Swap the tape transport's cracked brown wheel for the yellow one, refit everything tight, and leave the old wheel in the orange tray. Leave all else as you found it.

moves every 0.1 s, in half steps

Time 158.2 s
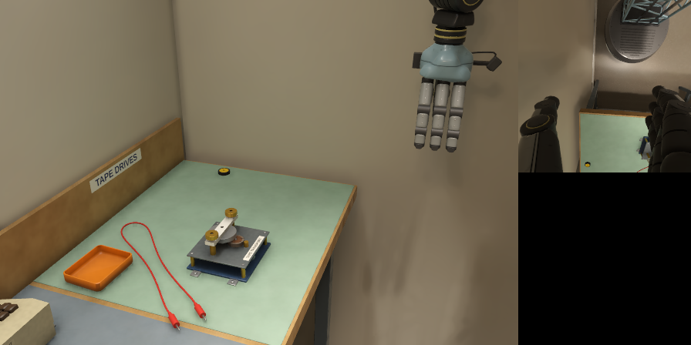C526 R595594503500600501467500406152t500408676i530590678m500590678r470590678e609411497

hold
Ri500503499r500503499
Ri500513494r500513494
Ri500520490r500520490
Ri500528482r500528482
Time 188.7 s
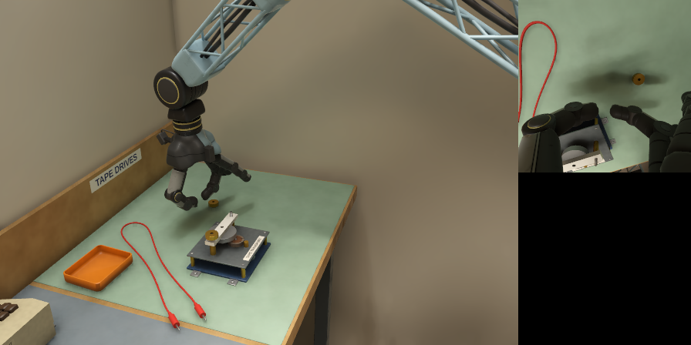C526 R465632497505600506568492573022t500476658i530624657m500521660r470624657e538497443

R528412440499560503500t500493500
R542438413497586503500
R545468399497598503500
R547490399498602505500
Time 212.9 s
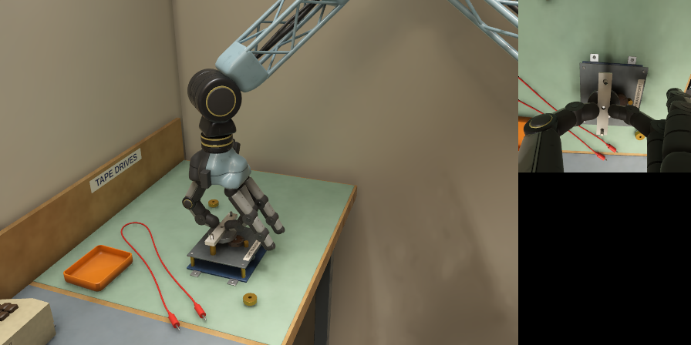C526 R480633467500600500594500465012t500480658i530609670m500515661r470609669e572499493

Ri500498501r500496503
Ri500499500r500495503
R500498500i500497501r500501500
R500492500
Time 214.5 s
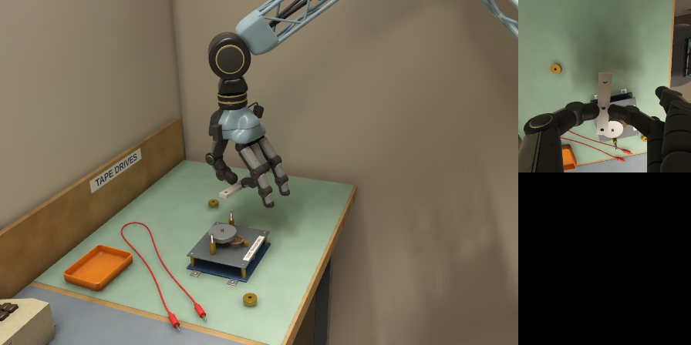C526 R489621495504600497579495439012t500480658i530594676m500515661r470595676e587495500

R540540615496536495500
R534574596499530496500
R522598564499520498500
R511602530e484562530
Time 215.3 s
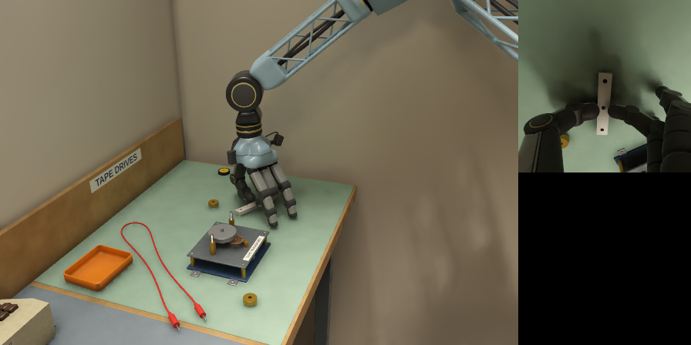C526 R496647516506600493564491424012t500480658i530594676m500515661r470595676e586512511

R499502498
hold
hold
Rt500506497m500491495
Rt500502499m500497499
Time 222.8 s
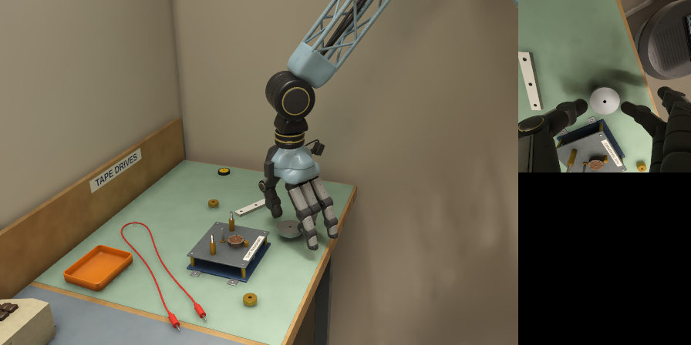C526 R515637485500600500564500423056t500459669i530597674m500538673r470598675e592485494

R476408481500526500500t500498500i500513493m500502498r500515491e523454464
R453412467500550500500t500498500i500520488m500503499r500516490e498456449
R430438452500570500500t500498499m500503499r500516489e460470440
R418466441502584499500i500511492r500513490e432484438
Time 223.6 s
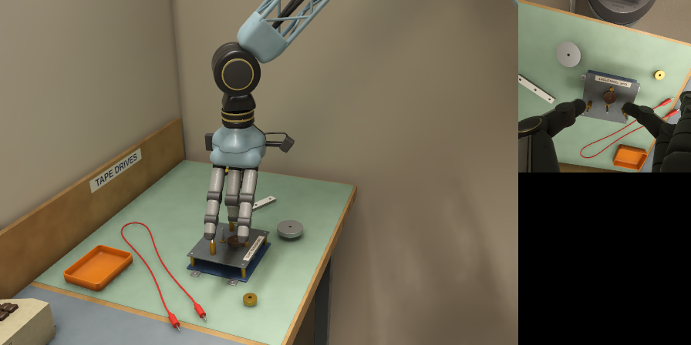C526 R489621466501600500475500403062t500456669i530623658m500542671r470625657e577477473

R467500476501536502500i500502499
R486500490
R497500499500502500500
R501500502
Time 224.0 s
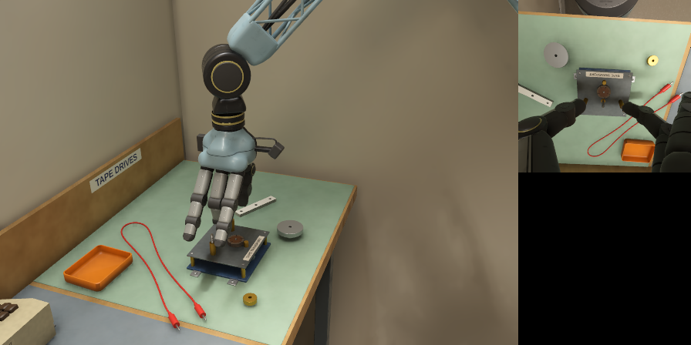C526 R486621464500600500464500407062t500456669i530625657m500542671r470625657e573477469

hold
hold
R502516499t500502497m500498497
R502534499t500506491m500495492
R502554499t500509489m500492489
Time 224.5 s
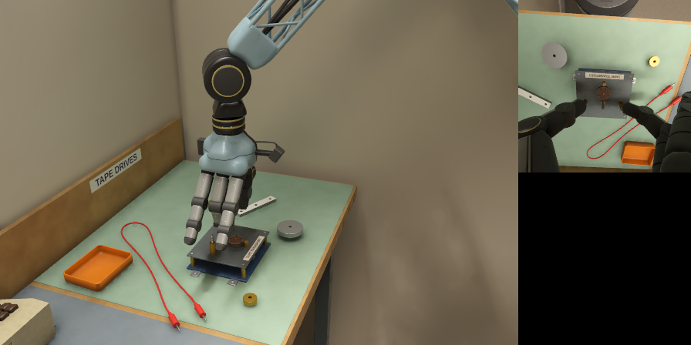C526 R486624463500600500464500407058t500458667i530625657m500539668r470625657e571478470

R501560502t500510491m500490492
R502552499t500507495m500496496
R500540500m500497499
R500532500t500501503m500496499
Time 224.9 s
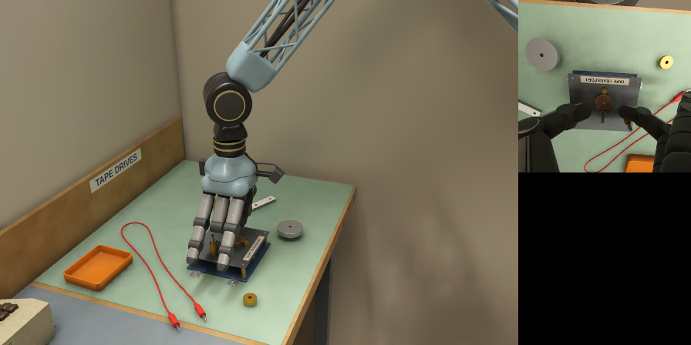C526 R486635464500600500464500407040t500468657i530625657m500531660r470625657e566484471

R500528500t500500506i500497502m500485494r500497502
R500518500t500494503i500500499m500498500r500499500
Rt500498499i500501499m500502501r500501499
Rt500503496m500504502r500502498
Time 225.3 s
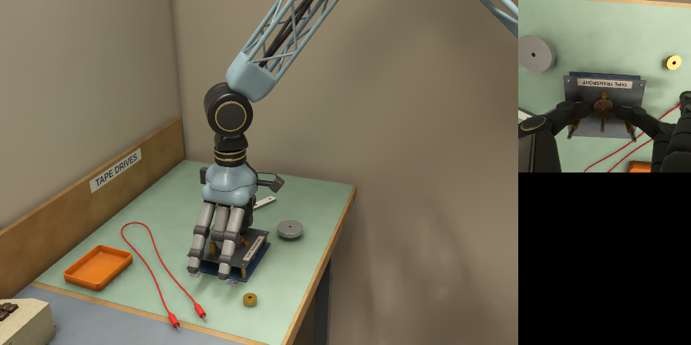C526 R486639464500600500464500407037t500465660i530623658m500526659r470623658e564486472

Rt500503498m500503501
hold
hold
Rt500505500m500497500r500501500
Rt500506500m500495500
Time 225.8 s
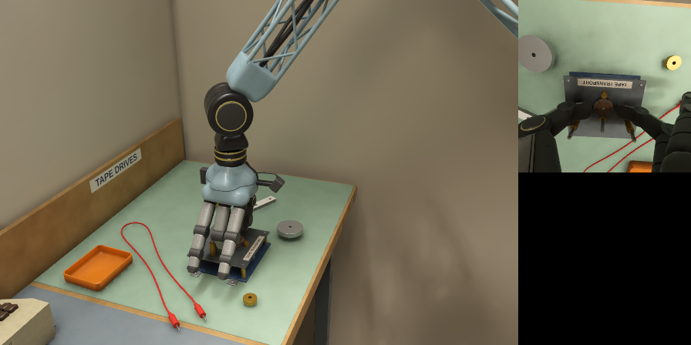C526 R486639464500600500464500407036t500469658i530625657m500528660r470624657e564486472

R501500502
Rt500504500m500495500
Rt500498500m500495500
Rm500499500
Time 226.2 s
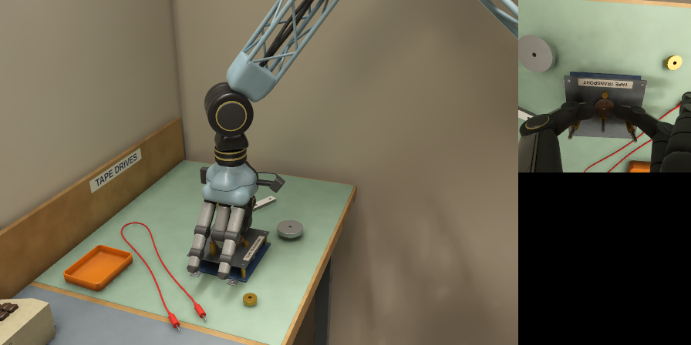C526 R486639464500600500464500407026t500473659i530625657m500523660r470625657e565486472

Rt500501498i500498502m500497498r500498501
Rt500504498i500494505m500494497r500495505
Rt500507497i500493506m500490495r500493506
Ri500493506r500492506
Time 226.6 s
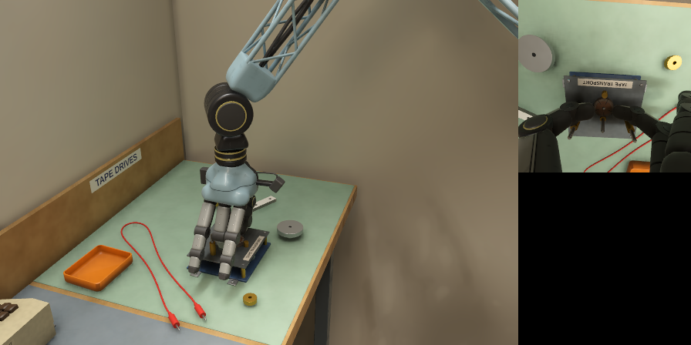C526 R486639464500600500464500407026t500473658i530620661m500522660r470621660e564486472

Rt500507497i500492506m500489495r500492506
Ri500492506r500492506
Ri500492506r500492505
R500496500i500492505r500492505
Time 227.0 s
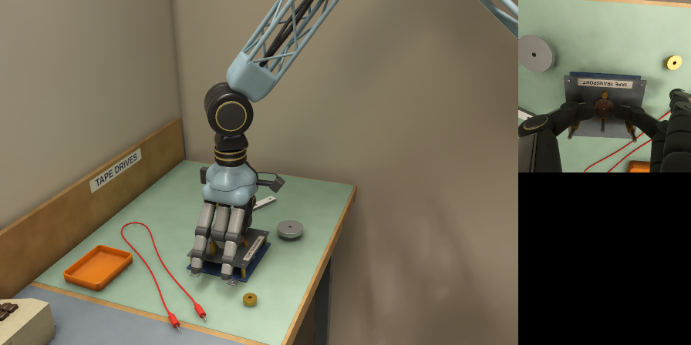C526 R486639464500600500464500407026t500473658i530612667m500522660r470611667e564486472

R500490500i500493504r500492505
R500482500i500497502r500492505
R500478500i500495503r500492505
R500470500
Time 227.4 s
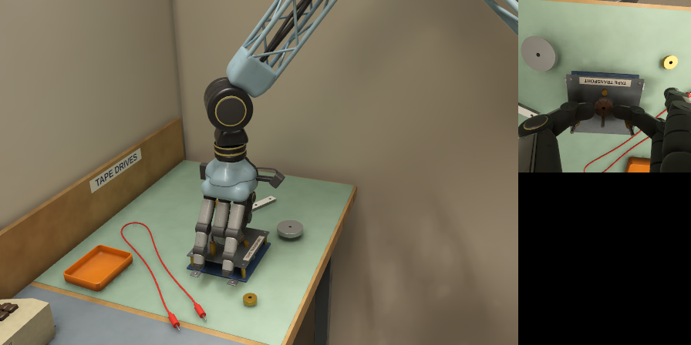C526 R486636464500600500465500407026t500473658i530606671m500522660r470602673e566484471

R500460500i500497502r500496502
R489446500499512498500i500498501
R470432499497532497500
R443440496494560496500i500500499r500498500e488500485
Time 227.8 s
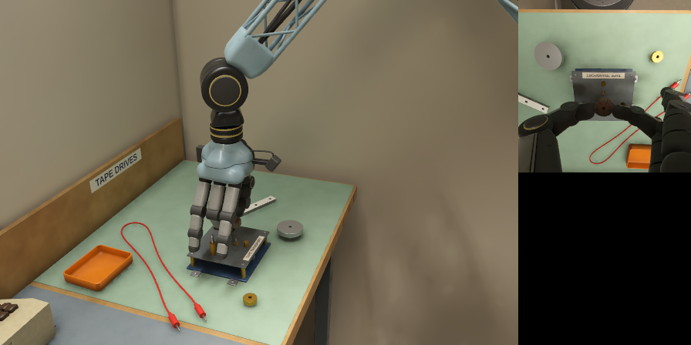C526 R484625464501600499456500410026t500473658i530602674m500522660r470598675e569480469

R420468498491586493500i500499500
R408494499487604494500i500498501r500498501
R402504497486608497500i500495502
R406500495487608499500
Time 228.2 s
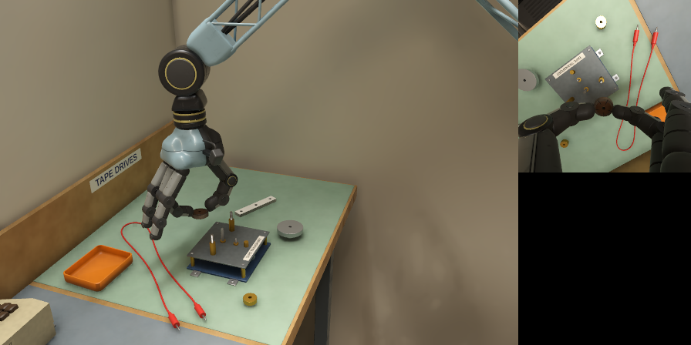C526 R466621463501600490410497456026t500473658i530600674m500522660r470596676e560486466

R406500495486608503500
R406502495488606507500i500497501r500499500
R411502496488604509500
R415500496491602510500
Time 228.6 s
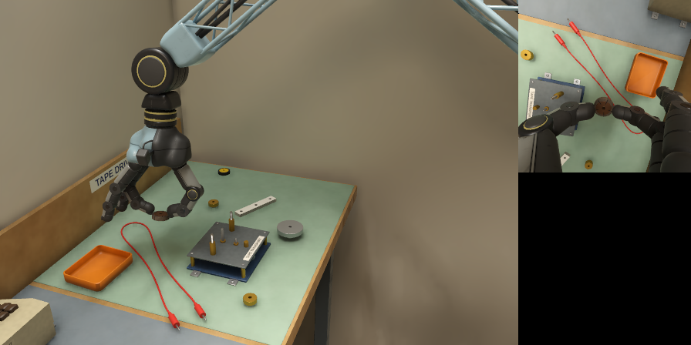C526 R448621462489598484404494529026t500473658i530595676m500522660r470594676e551491460

R417502495494598511500
R421500494497594514500
R424502492498588516500
R430504495499584515500
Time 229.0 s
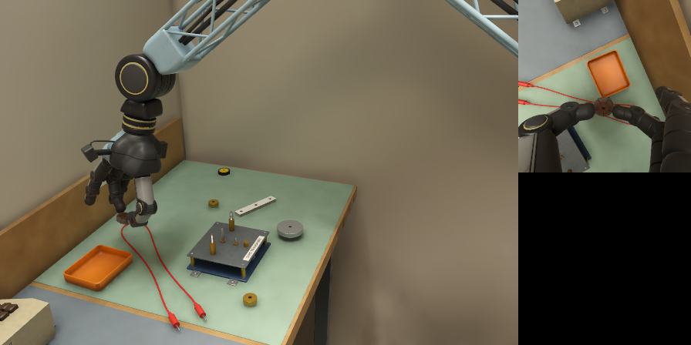C526 R431621460473596492443491582026t500473658i530594676m500522660r470594676e544492448

R431516494501580513500
R435534493504576511500
R444552494506564511500
R464556496505540507500
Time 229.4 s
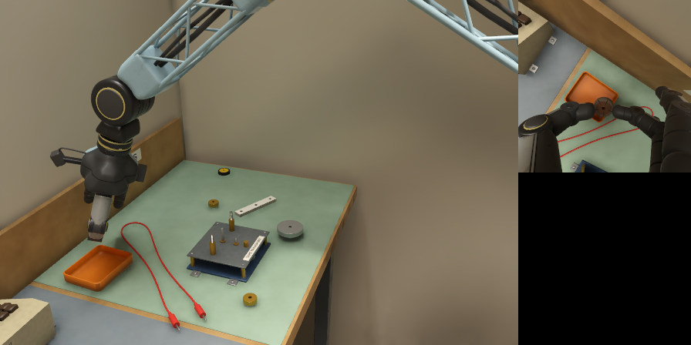C526 R418627459467594507492489599026t500473658i530594676m500522660r470594676e534499429

R487548501e476532477
R501526504503504503500e491512499
R503510501e500500500
Re501498497
